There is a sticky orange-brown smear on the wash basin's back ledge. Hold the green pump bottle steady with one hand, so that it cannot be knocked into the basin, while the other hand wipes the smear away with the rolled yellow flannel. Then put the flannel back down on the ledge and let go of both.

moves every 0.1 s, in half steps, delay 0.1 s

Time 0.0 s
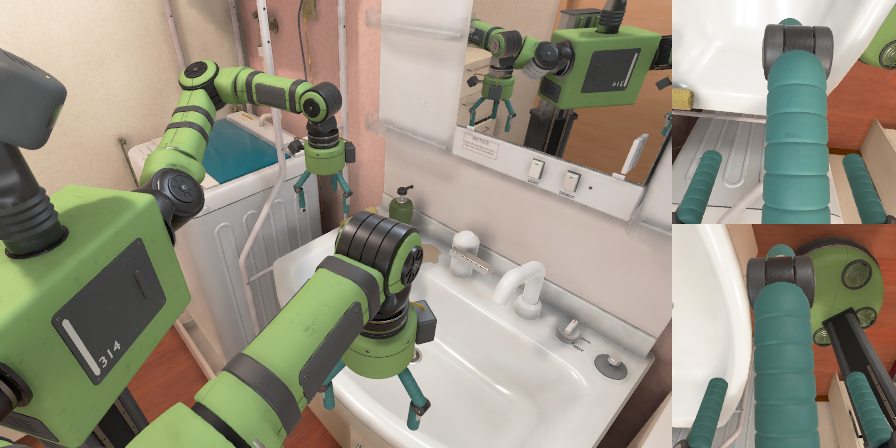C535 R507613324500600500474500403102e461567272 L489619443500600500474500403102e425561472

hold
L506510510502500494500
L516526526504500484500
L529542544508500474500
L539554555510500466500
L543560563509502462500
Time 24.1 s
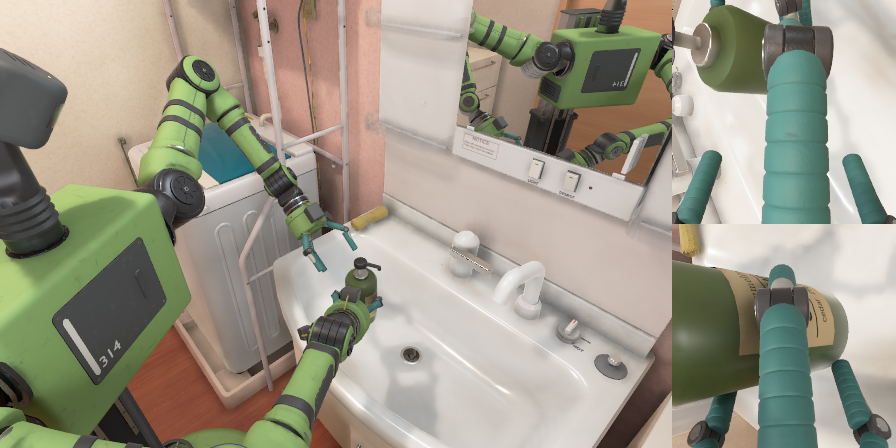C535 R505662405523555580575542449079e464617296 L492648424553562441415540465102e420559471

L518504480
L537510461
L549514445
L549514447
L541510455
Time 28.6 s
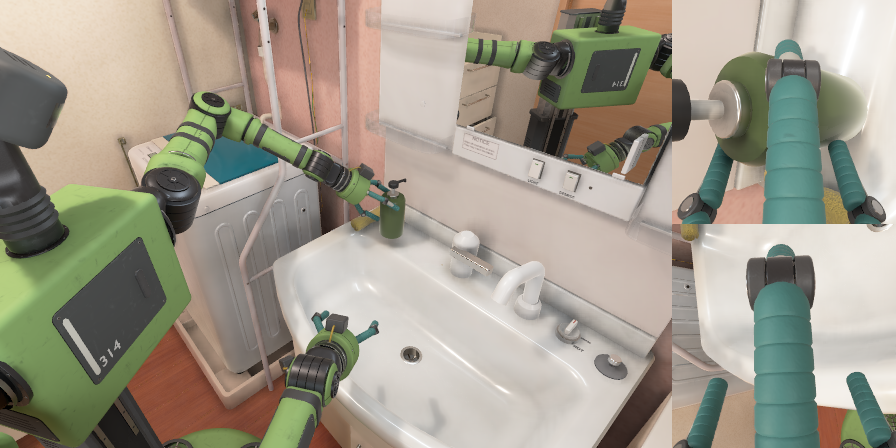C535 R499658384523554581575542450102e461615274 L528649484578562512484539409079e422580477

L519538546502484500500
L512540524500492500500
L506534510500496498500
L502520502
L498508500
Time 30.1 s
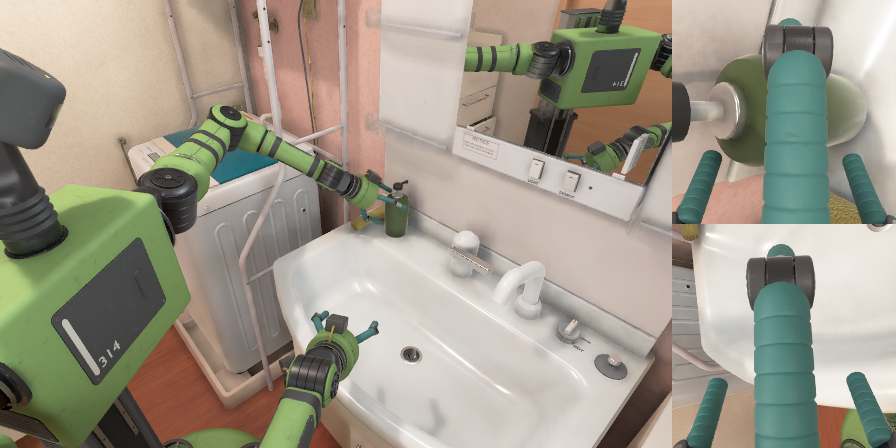C535 R499658384523554581575542450102e461615274 L532658495575562523496539408102e429587477

L490498498
L476492492
L454486487
L436480481
L426476479
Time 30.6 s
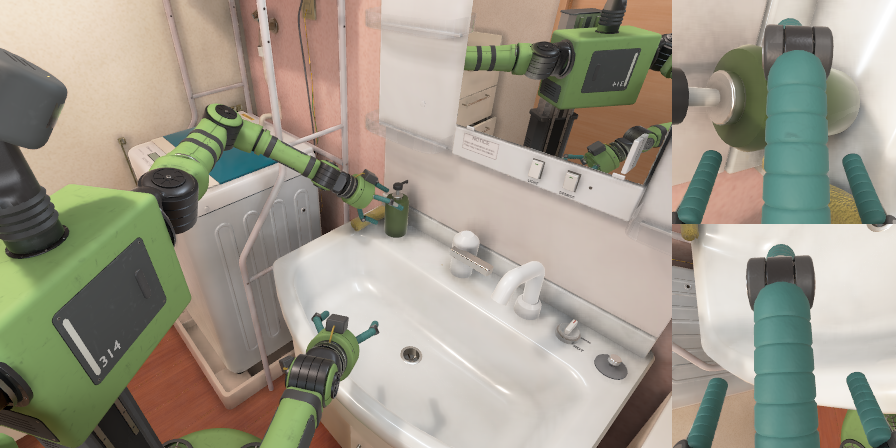C535 R499658384523554581575542450102e461615274 L528657493575562523496539408102e425586477

L426474477e418486493
L432476479
L442482481
L458486487
L478494492
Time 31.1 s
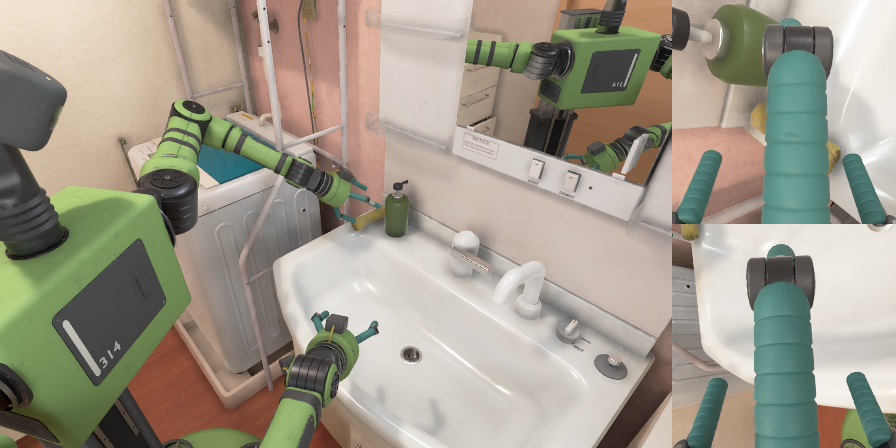C535 R499658384523554581575542450102e461615274 L512652489575561523497539408102e408583476

hold
hold
hold
hold
hold
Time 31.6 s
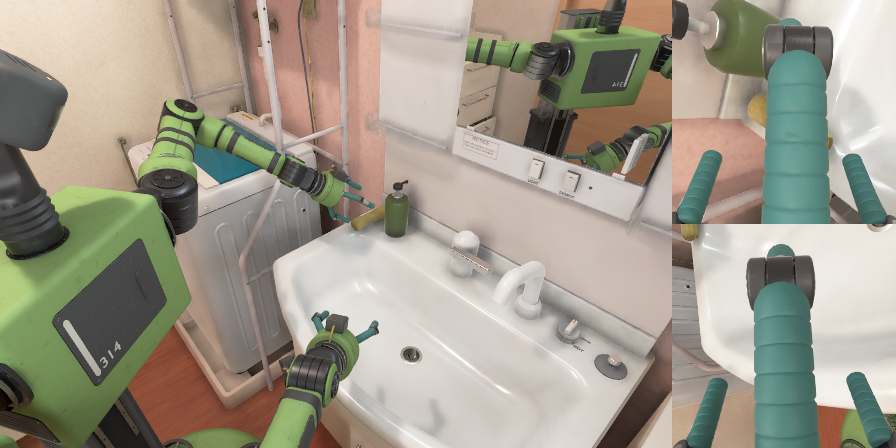C535 R499658384523554581575542450102e461615274 L509651488575562523496539408102e405582475

hold
L502500500
hold
hold
hold
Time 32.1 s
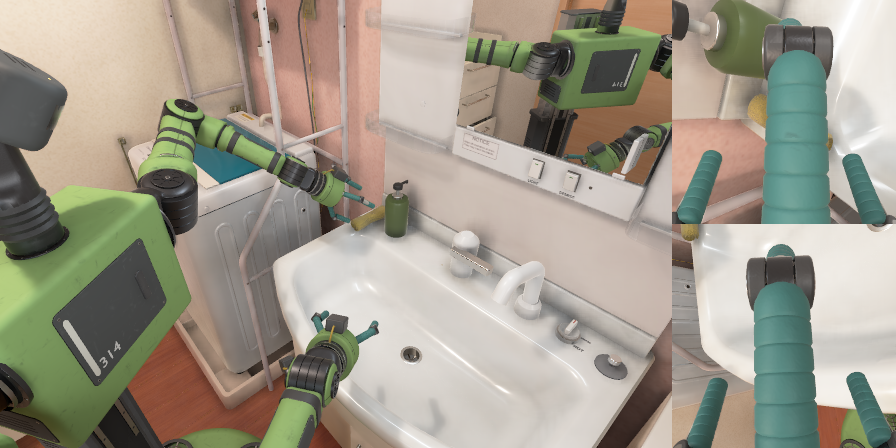C535 R499658384523554581575542450102e461615274 L510651488575562523496539408102e405582475

hold
hold
hold
hold
hold
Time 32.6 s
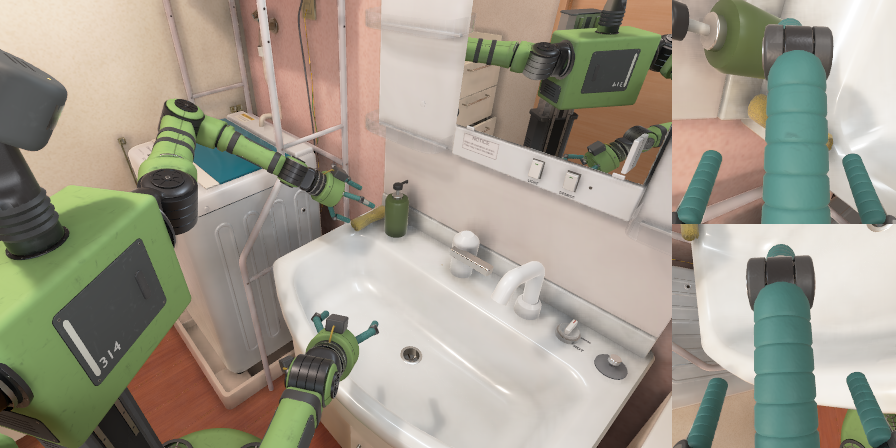C535 R499658384523554581575542450102e461615274 L510651488575562523496539408102e406582475

hold
hold
hold
hold
hold
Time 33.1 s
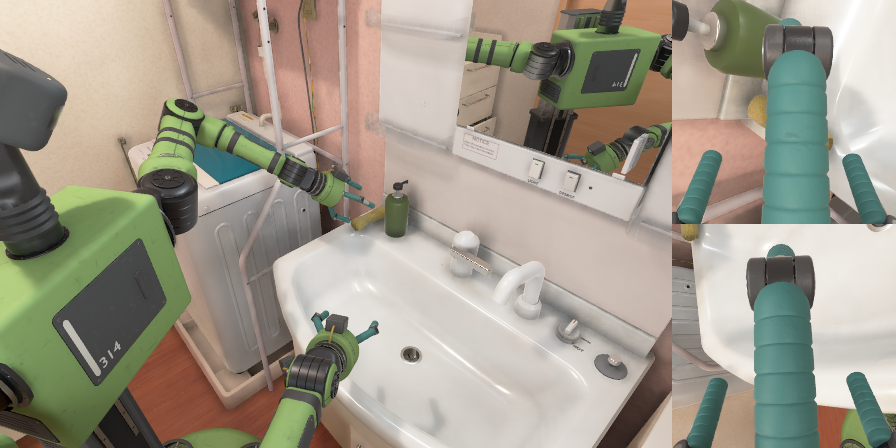C535 R499658384523554581575542450102e461615274 L510651488575562523496539408102e406582475

hold
hold
hold
hold
hold
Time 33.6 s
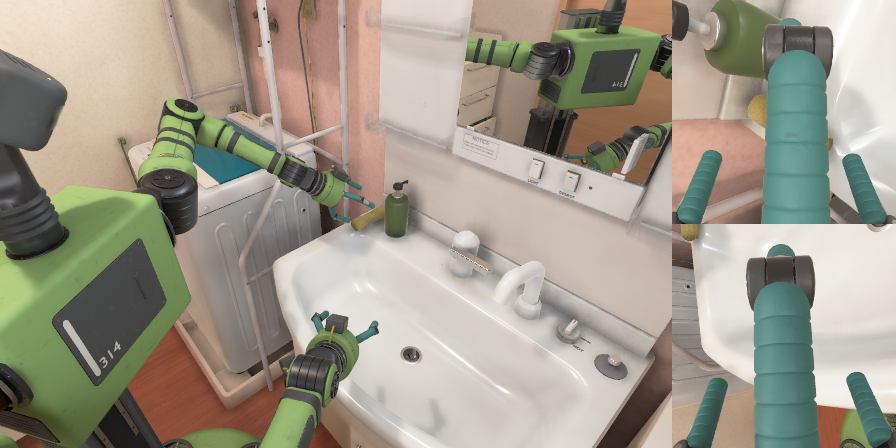C535 R499658384523554581575542450102e461615274 L510651488575562523496539408102e406582475

done
